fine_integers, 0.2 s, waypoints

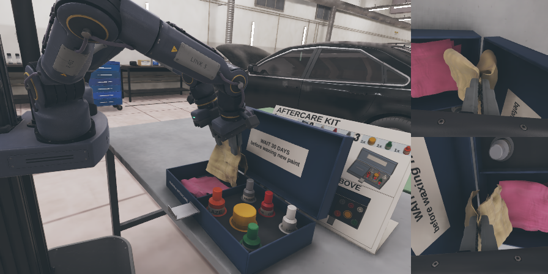R 522 -374 144, 30 23 -93, -93 -15 -33, 4. L 508 -295 147, 36 -11 -93, 93 15 34, 4. Base. Camera 180 -953 403, 37 87 -32, 93 -37 4
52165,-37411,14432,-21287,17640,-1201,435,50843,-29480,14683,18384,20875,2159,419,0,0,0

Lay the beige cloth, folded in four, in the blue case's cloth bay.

51653,-37468,12229,-21253,17544,-1323,0,50471,-29343,12366,18224,20882,2211,0,5,-3,0
